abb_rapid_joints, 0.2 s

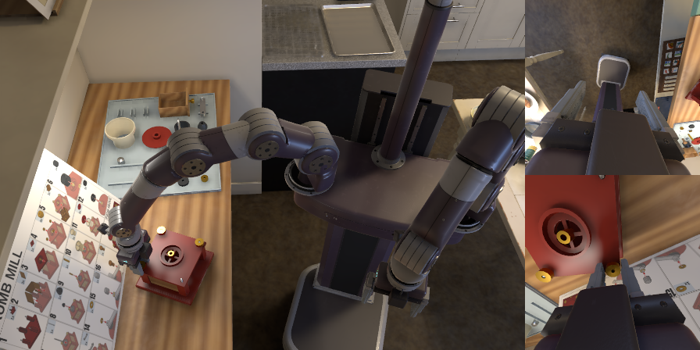R joints 57 56 25 62 1 37 -149, 329 -596 111, 1 0 -100, 100 4 1, 31. L joints -25 7 16 117 0 40 25, 346 56 336, 0 0 -100, 0 -100 0, 94. Torso joints 880. Base. Camera 819 -92 1292, -60 -18 -78, -29 96 0
T_ROB_R: MoveAbsJ [56.7,56.3,24.9,61.6,0.6,37.1,-149.5], vmax, fine, tool0;
T_ROB_R: g_MoveTo 31.1;
T_ROB_L: MoveAbsJ [-24.7,6.7,15.9,117.0,0.1,40.3,24.5], vmax, fine, tool0;
T_ROB_L: g_MoveTo 94.0;
Set_torso [879.6];
Set_base [0.0,0.0,0.0];

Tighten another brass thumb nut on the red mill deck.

T_ROB_R: MoveAbsJ [56.7,56.1,25.0,61.8,0.8,36.8,-149.5], vmax, fine, tool0;
Set_base [0.1,0.0,0.0];
